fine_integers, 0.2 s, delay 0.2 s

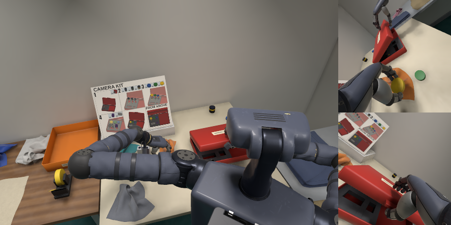R 446 167 154, 25 23 -94, 70 63 34, 60, tips 15 9 124, 21 84 125, 4 84 125, -13 85 121, -27 87 109. L 242 449 92, 0 1 -100, -77 64 0, 39, tips 16 -19 125, 24 -73 126, 6 -73 125, -10 -43 56, -22 -42 51. Base. Camera -319 5 977, 64 43 -64, 51 -86 -7
44630,16740,15408,12054,27096,4825,6018,1500,902,12440,2099,8408,12539,411,8433,12536,-1270,8463,12146,-2737,8721,10899,24169,44946,9176,-13382,28359,74,3898,1582,-1876,12493,2409,-7294,12553,624,-7254,12498,-1034,-4313,5614,-2188,-4152,5107,0,0,0

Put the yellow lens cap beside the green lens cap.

44657,16750,15427,12060,27089,4810,5845,1516,1092,12472,2095,8427,12540,415,8451,12539,-1267,8481,12147,-2717,8672,10902,16731,44617,7744,-9434,30015,70,2413,1582,-3176,12193,2341,-6706,12443,624,-6854,12398,-1070,-4266,5575,-2143,-4151,5101,1,1,-4
